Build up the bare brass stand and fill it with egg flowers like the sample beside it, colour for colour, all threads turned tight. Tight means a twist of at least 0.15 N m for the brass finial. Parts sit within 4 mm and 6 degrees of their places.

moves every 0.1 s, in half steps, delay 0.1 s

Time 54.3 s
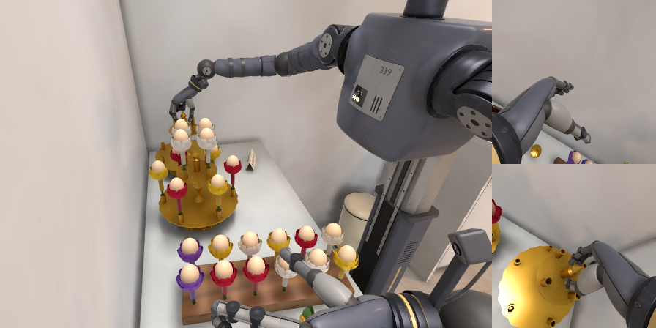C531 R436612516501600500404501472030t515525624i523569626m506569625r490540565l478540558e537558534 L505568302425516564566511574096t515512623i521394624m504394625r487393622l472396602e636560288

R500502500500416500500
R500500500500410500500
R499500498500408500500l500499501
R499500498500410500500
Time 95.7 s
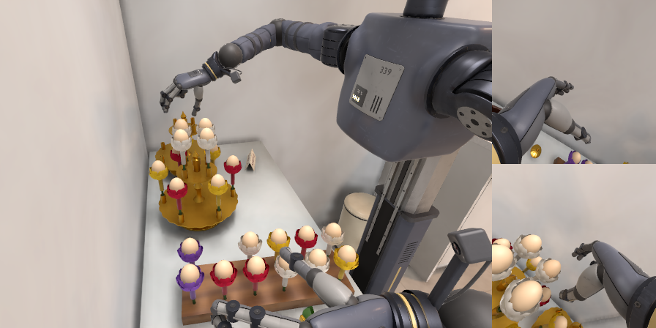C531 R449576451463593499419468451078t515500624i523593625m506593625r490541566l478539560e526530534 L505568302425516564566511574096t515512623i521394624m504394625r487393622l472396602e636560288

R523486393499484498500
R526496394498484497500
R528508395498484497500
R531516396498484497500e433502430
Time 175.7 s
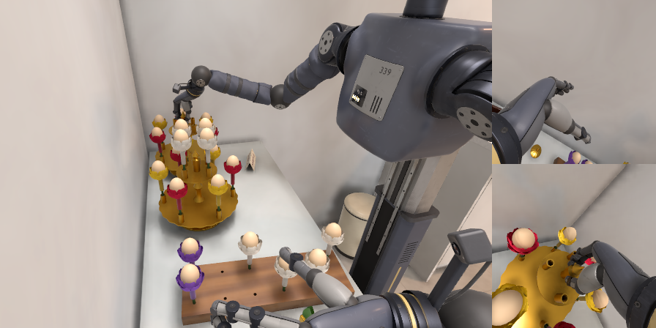C531 R436612516500600500425500566019t516530624i524563625m506564625r490543556l478541551e533584514 L505568302425516564566511574096t515512623i521394624m504394625r487393622l472396602e636560288

R501498502500558500500
R502498503500538500500
hold
Rt510529489i497487496m499484494
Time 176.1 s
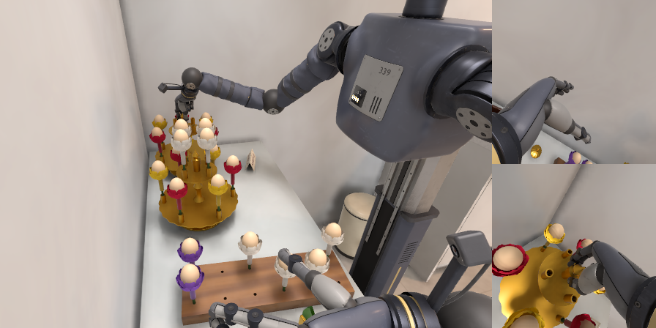C531 R435612516500600500451500587019t510530623i524562625m507565625r490543556l478541551e526586506 L504568301425516564566510574096t515512623i521394624m504394625r487393622l472396602e636560288

hold
R505498504501502497500t511529488m499484493
R505498504499508498500
R505498504500516500500t512530488
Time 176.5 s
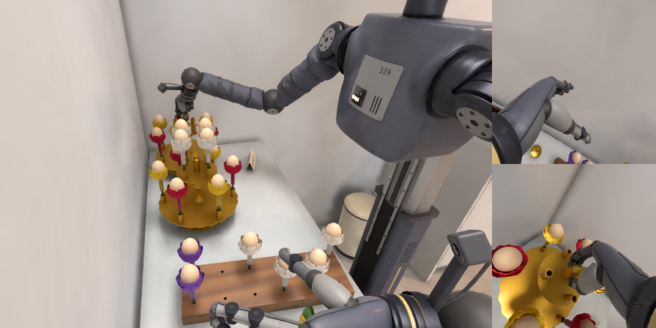C531 R435612516500600500452500588019t511530624i524562625m507565625r490543556l478541551e525586506 L505568302425516564566510574096t515512623i521394624m504394625r487393622l472396602e636560288

R505498504500518500500
R505498504499518498500
R505500504501512497500
hold
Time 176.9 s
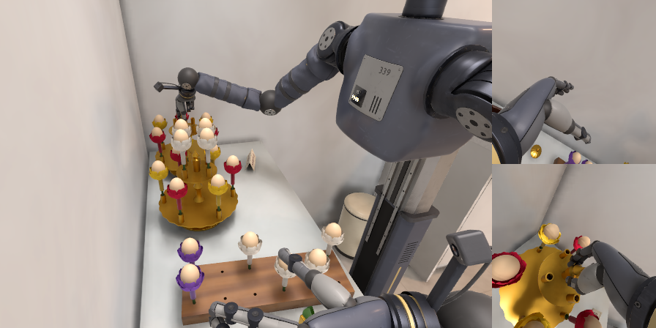C531 R435612516500600500463500593019t514530624i524562625m507565625r490543556l478541551e523586503 L505568302425516564566510574096t515512623i521394624m504394625r487393622l472396602e636560288

hold
R505500504500500500500
hold
R504500502500502500500
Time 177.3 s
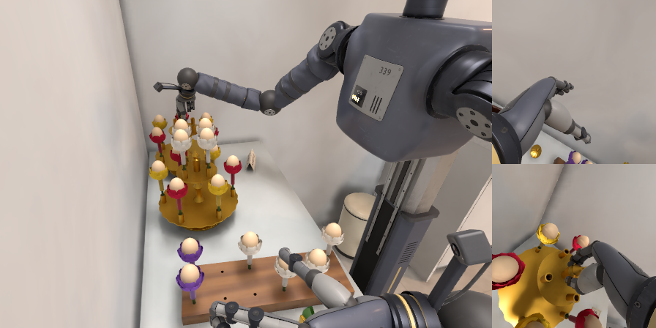C531 R436612516500600500464500593019t515530624i524562625m507565625r490543556l478541551e522586503 L505568302425516564566510574096t515512623i521394624m504394625r487393622l472396602e636560288

R504500502499516498500
R504500502499532498500
R504500502500540500500
R504500502500538500500
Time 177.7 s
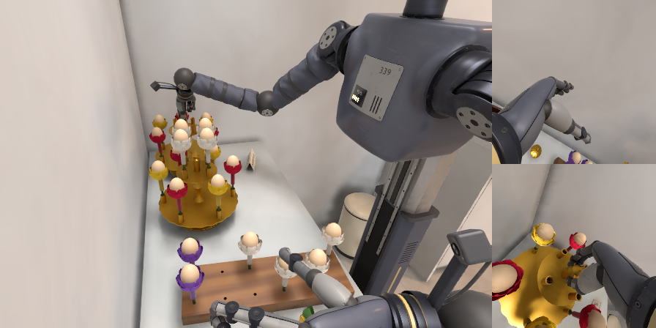C531 R436612516500600500475500597019t514530624i524562625m507564625r490543556l478541551e520586500 L505568302425516564566510574096t515512623i521394624m504394625r487393622l472396602e636560288

R504500502499524498500t511530488i497486495
hold
hold
R504498502t510523492i497490496m499488495
Rt504508498i499497499m499496499
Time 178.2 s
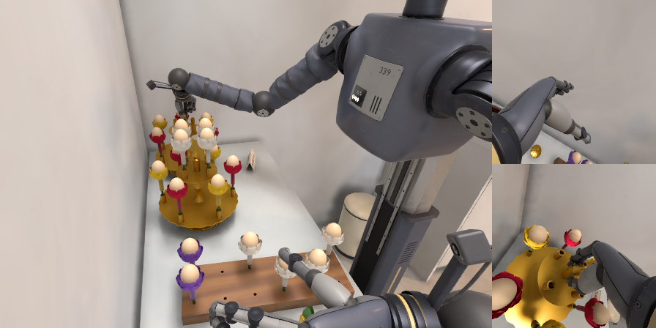C531 R435612516500600500492500600019t512530624i524562625m507565625r490543556l478541551e516585496 L505568302425516564566510574096t515512623i521394624m504394625r487393622l472396602e636560288

R504496502t500499500i500501500m500501500
Rt500498500i500502500m500502500
R504494502t500498500i500503500m500504500
R503494501500500500500t500497500i500504500m500505500
Rt502489500i500513500m500512500r500498504l500499502
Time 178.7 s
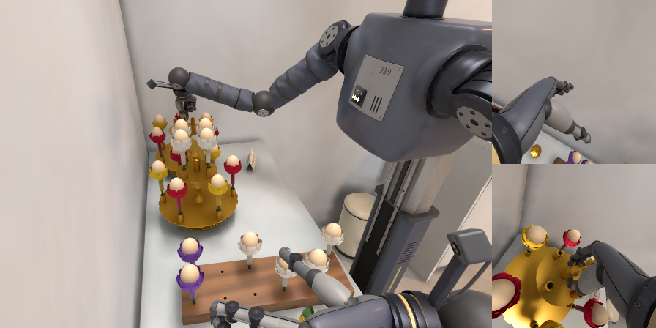C531 R436612516500600500493500600024t511527624i525565625m507566625r490543556l478541551e516585497 L505568302425516564566511574096t515512623i521394624m504394625r487393622l472396602e636560288

R500498500t503481500i499519500m500518500r500499504l500498505
Rt503476500i499524500m500524500r500498507l500499504
Rt502483500m500515500r500500504
Rr500500503l501500502
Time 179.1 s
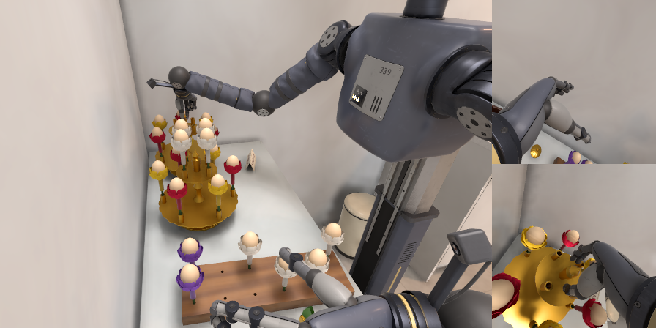C531 R436611517500600500493500600061t514509624i524584626m507585625r490541560l478540555e516585497 L505568302425516564566511574096t515512623i521394624m504394625r487393622l472396602e636560288

Rr500500502
Rm499501500r500500502l500500502e500496507
Rr500500502l500500502e501484525
R500500500r500500502e502470543
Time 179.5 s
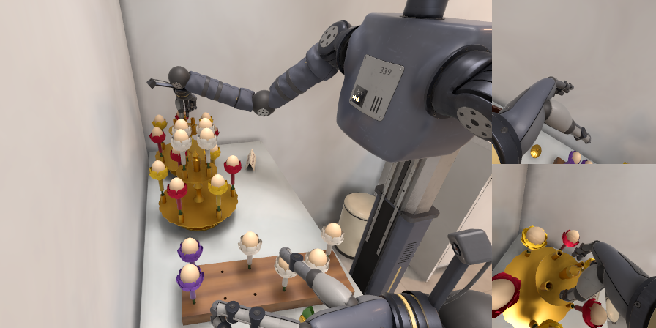C531 R436611516500600500493500600078t515500624i524593625m507593625r490541564l479540557e516585497 L505568302425516564566511574096t515512623i521394624m504394625r487393622l472396602e636560288

R500500500r500499501e501462548
Rr500499501l501500501e500460547
Re498458543
Rl500499501e497456541
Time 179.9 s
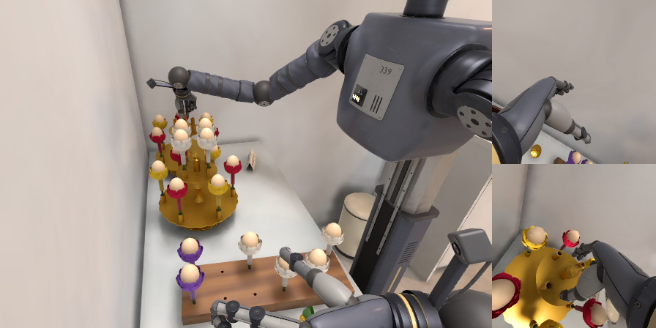C531 R436611516500600500493500600078t515500624i524593625m506594625r490540566l479540559e516577507 L505568302425516564566511574096t515512623i521394624m504394625r487393622l472396602e636560288

Re496454537
Re495456531
Re493454527
Re492452526
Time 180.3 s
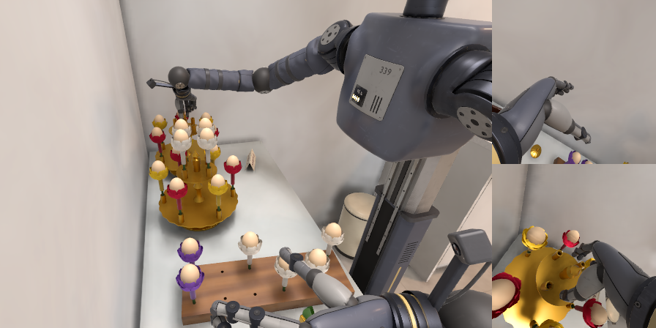C531 R436611516500600500493500600078t515500624i524593625m506594625r490540566l478539560e515568514 L505568302425516564566511574096t515512623i521394624m504394625r487393622l472396602e636560288

Re493458520
hold
hold
hold
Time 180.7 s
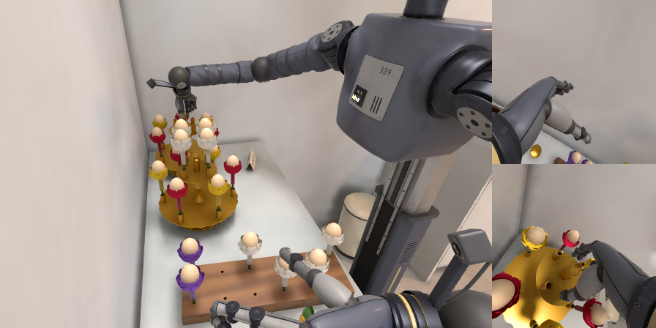C531 R436611516500600500493500600078t515500624i524593625m506594625r490540566l478539560e514560518 L505568302425516564566511574096t515512623i521394624m504394625r487393622l472396602e636560288

R500484500
R502466499500498500500
R501446495502492499500
R505434485502482499500
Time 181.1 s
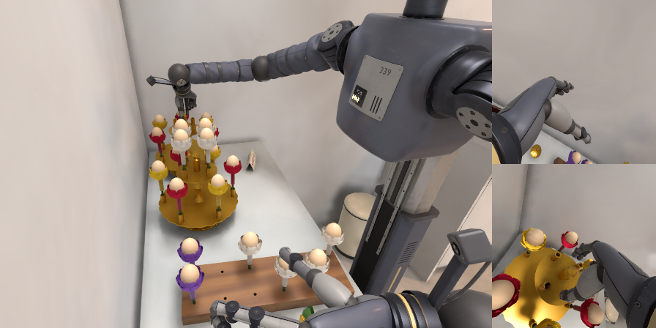C531 R436607516500600500492500600078t515500624i524593625m506594625r490540566l478539560e514559519 L505568302425516564566510574096t515512623i521394624m504394625r487393622l472396602e636560288

R510432466504472500500e507470519
R516440449506466499500
R520448432506464499500
R524454423504462500500
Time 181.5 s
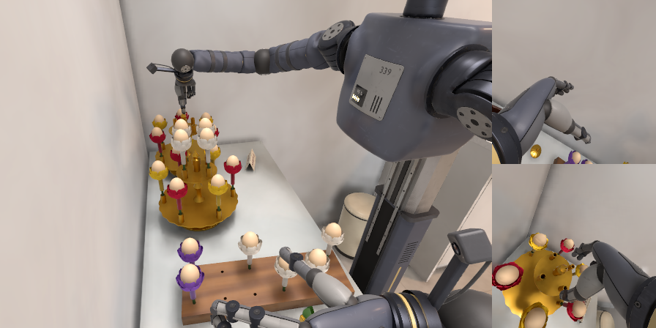C531 R438595511500600502477498597078t515500624i524593625m506594625r490540566l478539560e515553523 L505568302425516564566511574096t515512623i521394624m504394625r487393622l472396602e636560288

R526458417504462500500
R527462416504464500500
R527464416504464500500
R526466417504462500500
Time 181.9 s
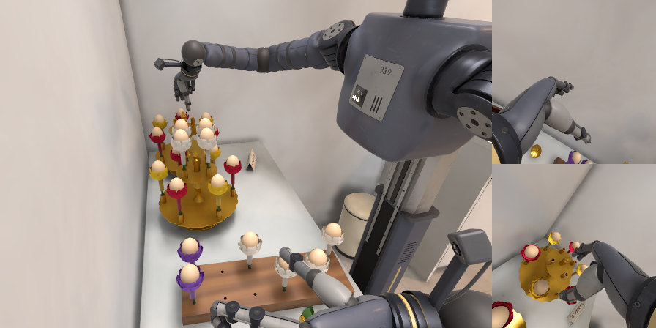C531 R443584492499600507448493585078t515500624i524593625m506594625r490540566l478539560e515552522 L505568302425516564566511574096t515512623i521394624m504394625r487393622l472396602e636560288

R526468417504462500500e482496485
R527472419504462500500
R526472422504464502500
R526476422504464502500
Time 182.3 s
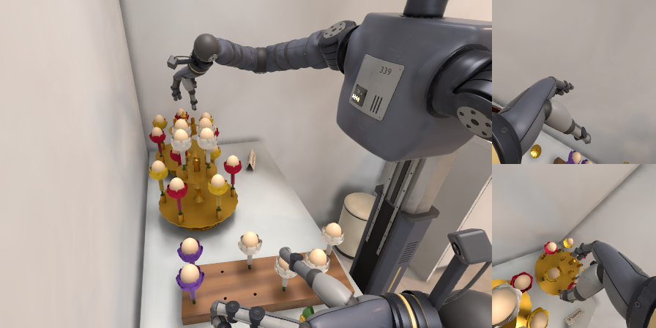C531 R449577475496599511426490567078t515500624i524593625m506594625r490540566l478539560e511552519 L505568302425516564566511574096t515512623i521394624m504394625r487393622l472396602e636560288

R525478425504464502500
R526480426504462502500e480496482
R525484429504462502500
R525486432502462503500
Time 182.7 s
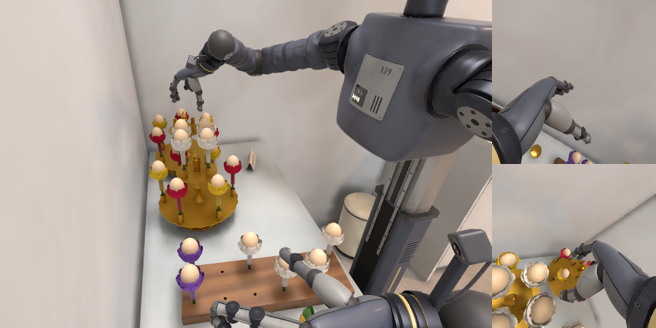C531 R454572458491599512411486544078t515500624i524593625m506594625r490540566l478539560e506553514 L505568302425516564566511574096t515512623i521394624m504394625r487393622l472396602e636560288

R525490432502464503500
R526494434502464503500
R526498434502462503500
R525502436502462503500
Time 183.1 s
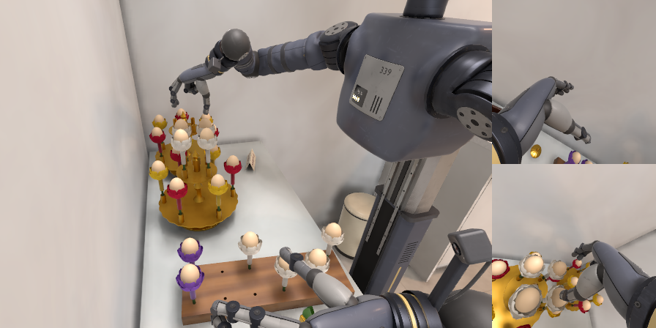C531 R459570443485598511403483517078t515500624i524593625m506594625r490540566l478539560e502554509 L505568302425516564566511574096t515512623i521394624m504394625r487393622l472396602e636560288

R523506437502464503500
R524510439501464506500
R525514441501462506500
R526520443500462504500e499508494
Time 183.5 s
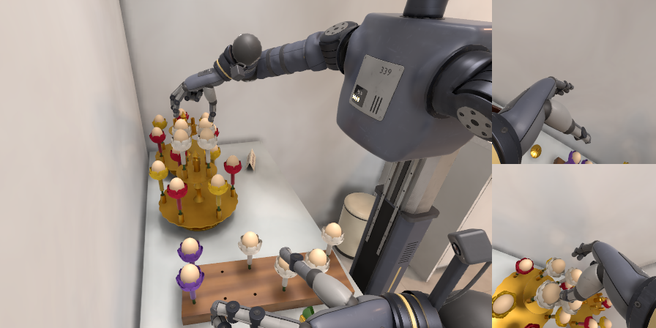C531 R464571429479597508403479489078t515500624i524593625m506594625r490540566l478539560e500556504 L505568302425516564566511574096t515512623i521394624m504394625r487393622l472396602e636560288

R527524444499464505500
R528526446499464505500
R528530446500462504500
R529534448500462504500
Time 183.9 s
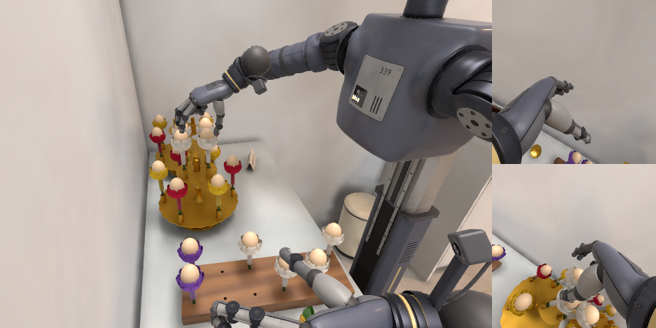C531 R470576417473596502410476463078t515500624i524593625m506594625r490540566l478539560e500559503 L505568302425516564566511574096t515512623i521394624m504394625r487393622l472396602e636560288

R531536449499462505500
R533538450498462504500
R533542450498464504500
R536544451496464505500e509516499
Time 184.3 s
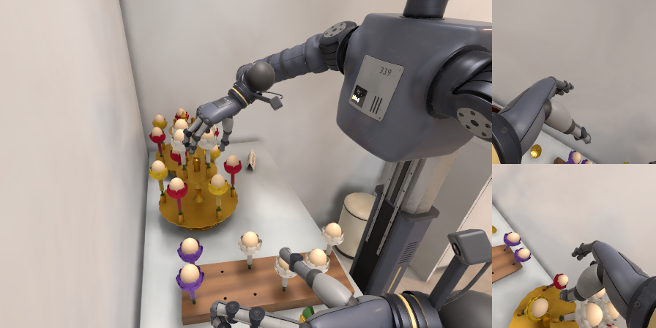C531 R477584405470595494425473439078t515500624i524593625m506594625r490540566l478539560e502563502 L505568302425516564566510574096t515512623i521394624m504394625r487393622l472396602e636560288

R541546452496462505500
R542546454496462505500
R547548454496464505500
R550550454498464504500
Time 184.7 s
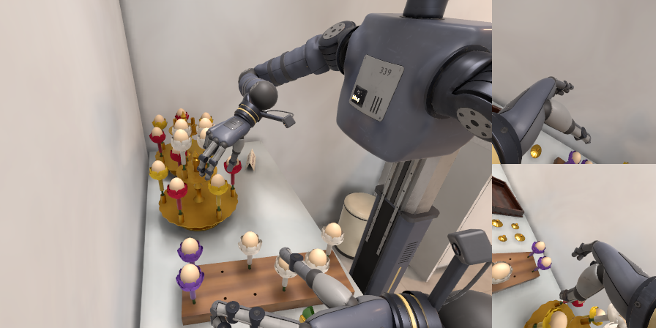C531 R485594394470594484446469422078t515500624i524593625m506594625r490540566l478539560e504568501 L505568302425516564566511574096t515512623i521394624m504394625r487393622l472396602e636560288

R551554456498462504500
R552556458496462505500
R550560463495464503500
R546560468495464503500
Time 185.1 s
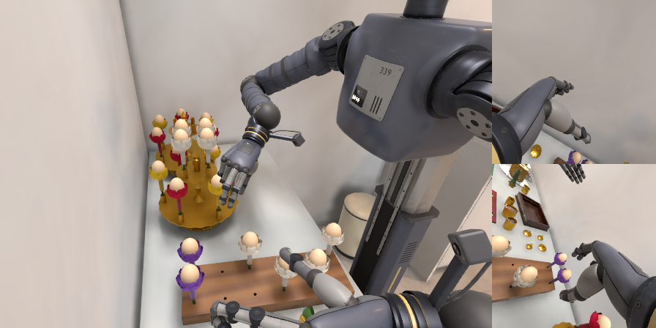C531 R496605384473593474471466411078t515500624i524593625m506594625r490540566l478539560e506573498 L505568302425516564566511574096t515512623i521394624m504394625r487393622l472396602e636560288

R537558476497468502500
R525552483496474500500e496498493
R514542492496480500500
R505532497498484501500
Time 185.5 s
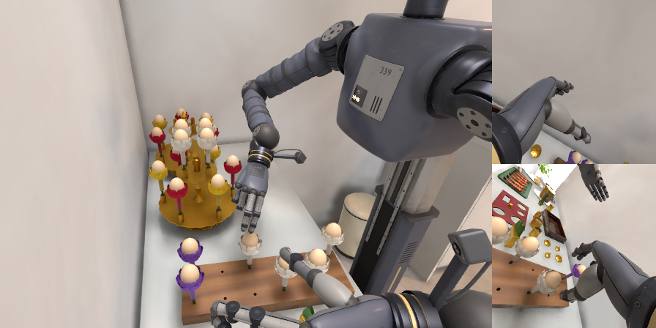C531 R504617378478591465493463407078t515500624i524593625m506594625r490540566l478539560e506575496 L505568302425516564566510574096t515512623i521394624m504394625r487393622l472396602e636560288

R503518501
R500506500
hold
hold
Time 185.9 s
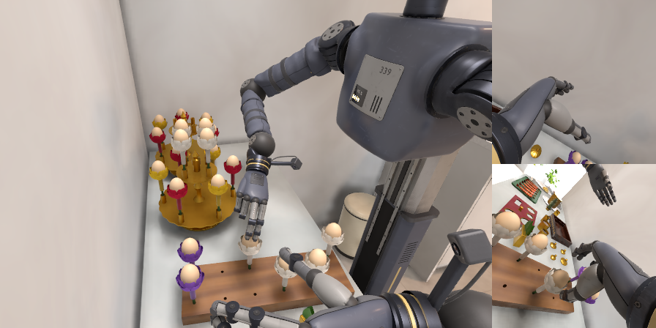C531 R505622377481591463500462407078t515500624i524593625m506594625r490540566l478539560e506574496 L505568302425516564566511574096t515512623i521394624m504394625r487393622l472396602e636560288

R498518501499500498500t500505500i500496500m500496500
R497540502t500506500i500495500m500495500
R498550501m500495500
R500546500t500505500i500495500m500495500
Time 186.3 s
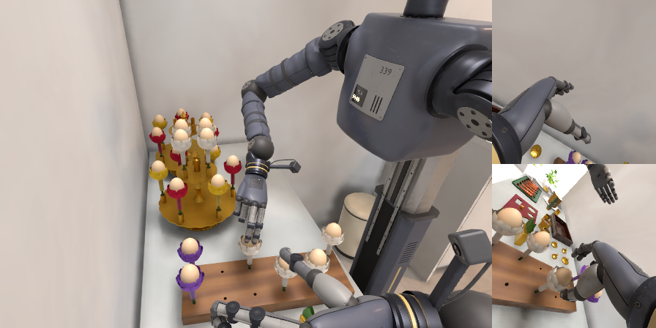C531 R505626377481591463500462408072t515503624i524590625m506591625r490540566l478539560e507576496 L505568302425516564566511574096t515512623i521394624m504394625r487393622l472396602e636560288

R500538500t500505500i500495500m500495500
R500526500t500505500i500495500m500495500
R500516500t500505500i500495500m500495500
Rt500505500i500495500m500495500
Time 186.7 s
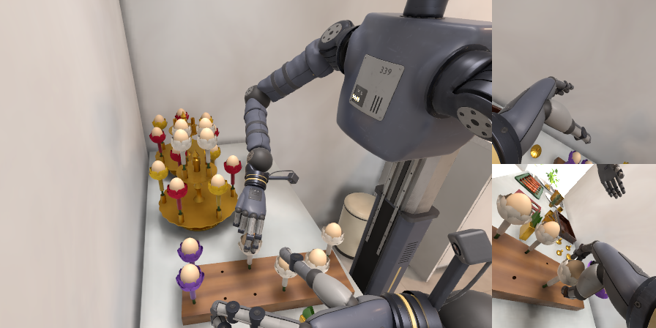C531 R505634377481591463500462408060t515509624i524584625m506585625r490540566l478539560e510580495 L505568302425516564566511574096t515512623i521394624m504394625r487393622l472396602e636560288

Rt500504500i499500500m500495500
R501502502t500504500i500501500m500495500
Rt500501500i500499500m500499500
Rt500505500i500496500m500498500r500500498l501501498
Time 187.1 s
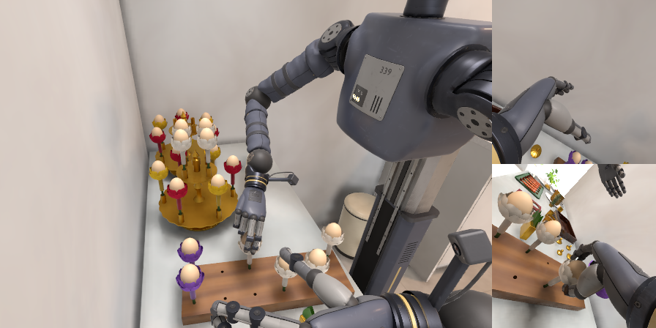C531 R505635377481591462500462408054t515513624i523583625m506580625r490540566l478539560e510581495 L505568302425516564566511574096t515512623i521394624m504394625r487393622l472396602e636560288

Rr500500497
Rt500506500i500496500m500497500l501500497
Rm500496499r500500497l500500498
Rr500500497l500500498
Rr500500497l500500498
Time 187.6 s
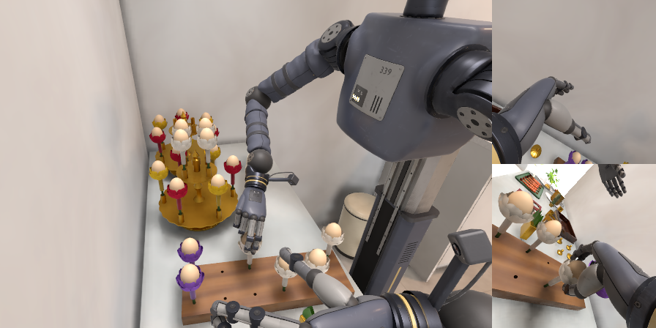C531 R505635377481591462500462408052t515514624i524581626m506580626r490540563l479539557e510581495 L505568302425516564566511574096t515512623i521394624m504394625r487393622l472396602e636560288

Rr500501498l500501498
R499496498
R500480500
R500458500m500498500r500501499l500500499
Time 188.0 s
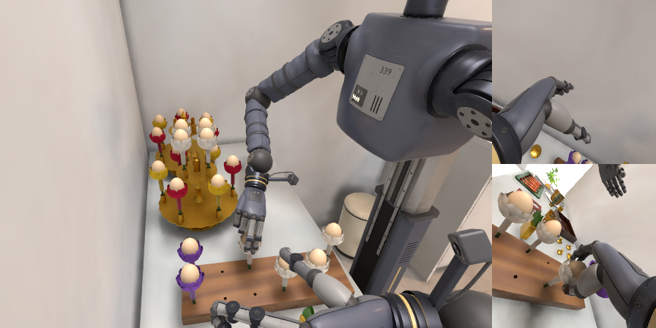C531 R505635377481591463499462408051t515514625i524580626m506579625r490541560l479540554e510580495 L505568302425516564566511574096t515512623i521394624m504394625r487393622l472396602e636560288

R498432501498504501500t501506500i500497500m500497500
R495414503498508501500
R486402508500510500500
R477400516500514500500e474454515
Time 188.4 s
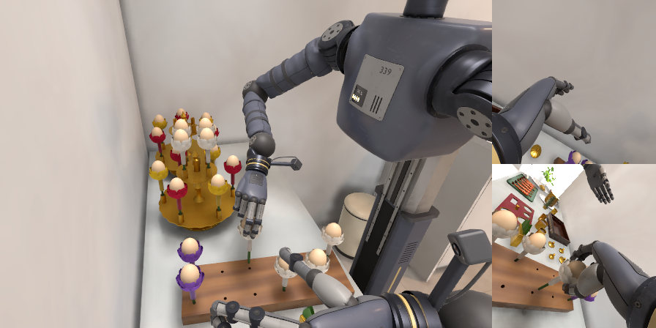C531 R504622377480590462497461408050t515515625i524580626m506579625r490542559l478540554e508576497 L505568302425516564566511574096t515512623i521394624m504394625r487393622l472396602e636560288

R469400523500516500500
R461404528500518500500
R457408533500518500500
R454410536500518500500
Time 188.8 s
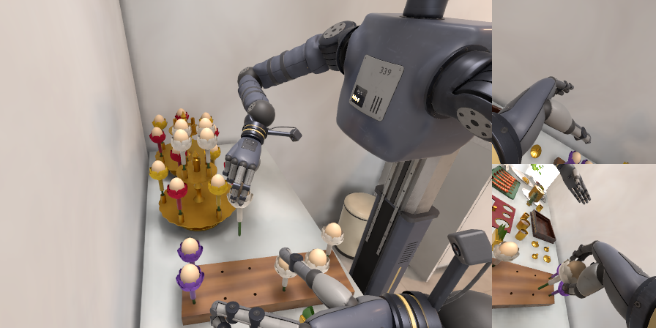C531 R498601382475590465486461409049t515515625i524580626m506579625r490542559l478540554e503566501 L505568302425516564566510574096t515512623i521394624m504394625r487393622l472396602e636560288

R452412540500518500500
R451416543500520500500
R451420547500522500500
R452420552500522500500e507440535
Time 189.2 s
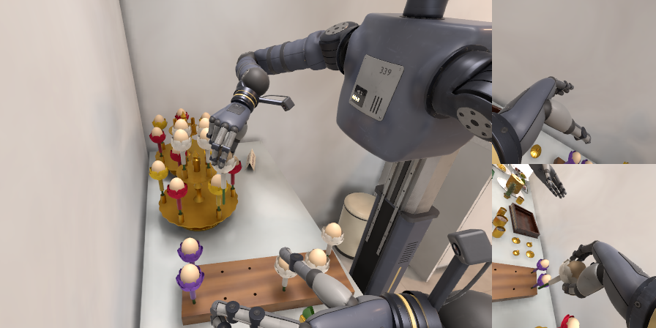C531 R487582391471590469474461412049t515515625i524580626m506578625r490542559l478540554e502554508 L505568302425516564566511574096t515512623i521394624m504394625r487393622l472396602e636560288

R452422556500522500500
R452426561500524500500t500507499i499496499m500496499
R454430564500526500500
R457432569500528500500
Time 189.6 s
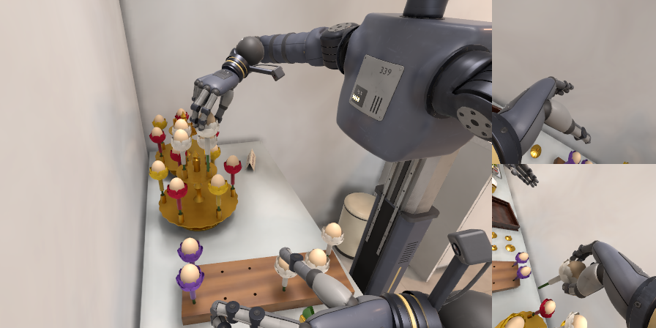C531 R476563405466590475457461419048t515516625i524579625m506578625r490542559l478540554e505542516 L505568302425516564566511574096t515512623i521394624m504394625r487393622l472396602e636560288

R460438575500530500500
R462446581500530500500
R464456589502532499500
R467464594502532499500
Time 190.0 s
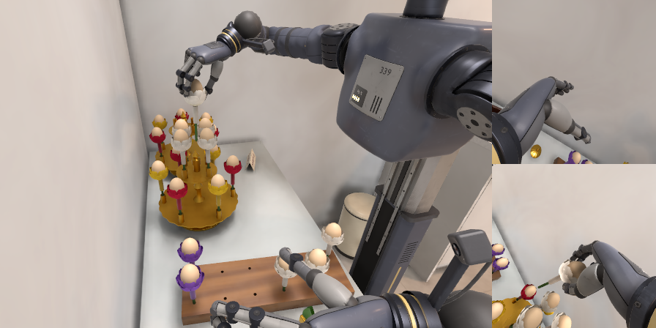C531 R467550422461591483440461430047t515516625i523579625m506577625r490542559l478540554e512535524 L505568302425516564566511574096t515512623i521394624m504394625r487393622l472396602e636560288

R469474597501532502500
R473486600501532502500
R477500602500532500500
R477508602500532500500
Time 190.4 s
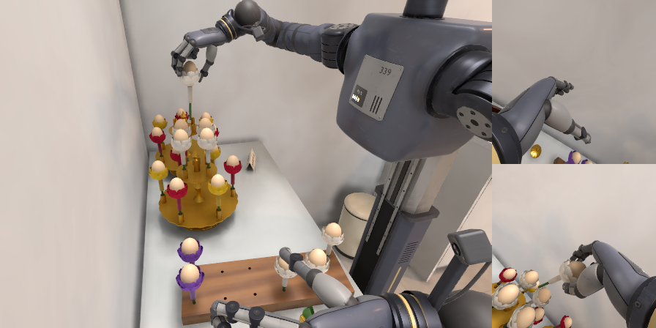C531 R461546444458591493425461447047t515516625i523579625m506577625r490542559l478540554e524531533 L505568302425516564566511574096t515512623i521394624m504394625r487393622l472396602e636560288

R479516603500530500500
R481522602500528500500
R482526599502528499500t499506499i500497500
R484530598502526499500e559486516
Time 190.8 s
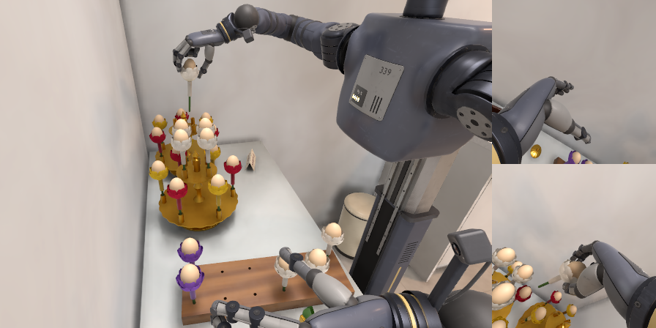C531 R456550467458591502415461465047t515516625i523578625m506577625r490542559l478540554e541527540 L505568302425516564566511574096t515512623i521394624m504394625r487393622l472396602e636560288

R482534599501526502500e557488513
R482534599501526502500e550488510
R481534597500524500500e538490505
R478536597500524500500
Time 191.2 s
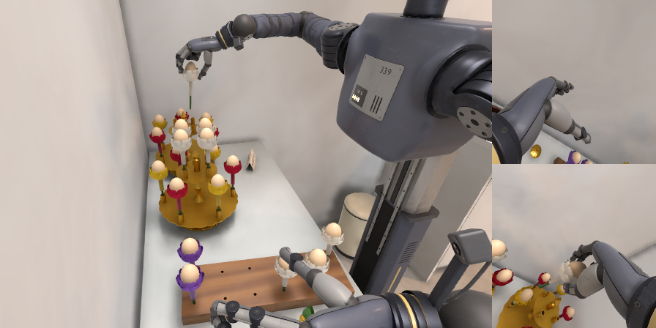C531 R453557488459591511410461482046t514517624i523578625m506577625r490542559l478540554e553524543 L505568302425516564566511574096t515512623i521394624m504394625r487393622l472396602e636560288

R475538596500524500500
R477540595502522499500
R476542593502522499500
R477542590501524502500
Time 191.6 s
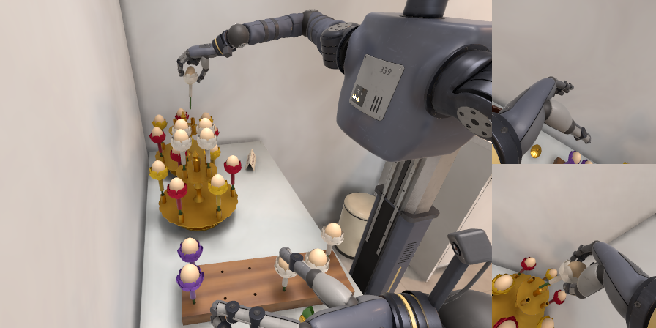C531 R448566510462591518408462497046t514517624i523578625m506577625r490542559l478540554e558522544 L505568302425516564566511574096t515512623i521394624m504394625r487393622l472396602e636560288

R480544577501524502500
R482544560500520500500
R487542538500516500500
R493536520500514500500
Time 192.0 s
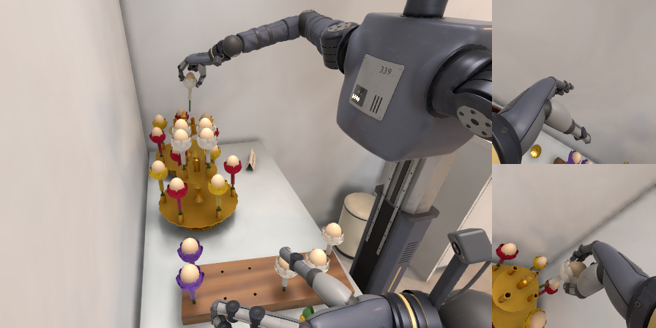C531 R444574524464591523408461511046t514517624i523578625m506577625r490542559l478540554e556523543 L505568302425516564566511574096t515512623i521394624m504394625r487393622l472396602e636560288

R498520508
hold
hold
hold
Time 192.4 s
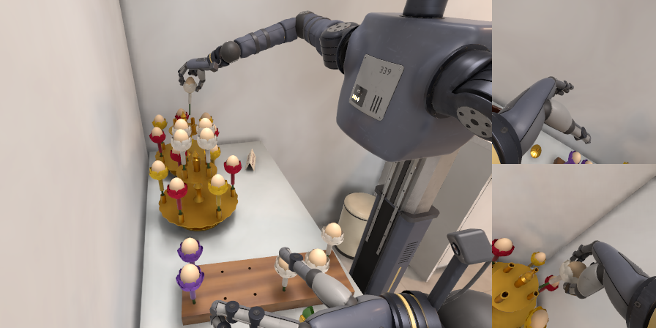C531 R443579527466591525409461516046t514517624i523578625m506577625r490542559l478540554e553524543 L505568302425516564566511574096t515512623i521394624m504394625r487393622l472396602e636560288

R504506495501500490500
R505514492501500483500
R500516496501500486500t501505500m500498500
R495516503
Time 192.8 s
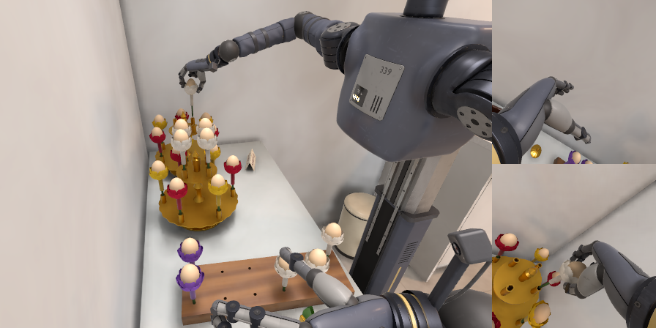C531 R444581526473593525406468516045t514517624i523578625m506577625r490542559l478540554e552524543 L505568302425516564566511574096t515512623i521394624m504394625r487393622l472396602e636560288

R495520508
R499522505
R499514503
hold
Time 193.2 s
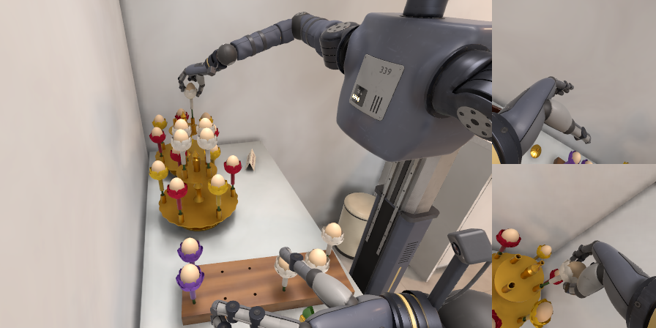C531 R443586527474593525406470516045t515517625i523578625m506577625r490542559l478540554e550525543 L505568302425516564566511574096t515512623i521394624m504394625r487393622l472396602e636560288

hold
hold
hold
R502510499
R501520497
